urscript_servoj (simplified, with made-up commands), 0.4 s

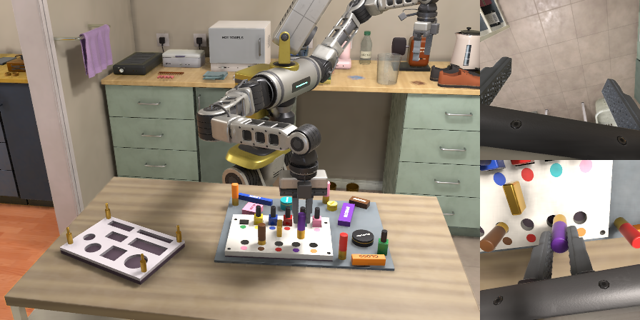R joints 101 75 -97 76 -88 95 -126, 433 -518 101, 0 0 -100, 80 60 0, 18. L joints -11 131 25 84 130 -102 12, 381 398 326, 0 0 -100, 0 100 0, 110. Torso joints 393. Base. Camera 964 -1427 738, -57 71 -42, 79 61 -2
right: servoj([1.7708, 1.3040, -1.6860, 1.3261, -1.5383, 1.6599, -2.1956])
right: rq_move(212)
left: servoj([-0.1848, 2.2868, 0.4396, 1.4725, 2.2681, -1.7833, 0.2114])
left: rq_move(0)
set_torso([0.393])
set_base([0.000, 0.000, 0.0000])

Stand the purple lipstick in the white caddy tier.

right: servoj([1.7505, 1.3268, -1.6903, 1.3155, -1.5451, 1.6365, -2.2288])
right: rq_move(222)
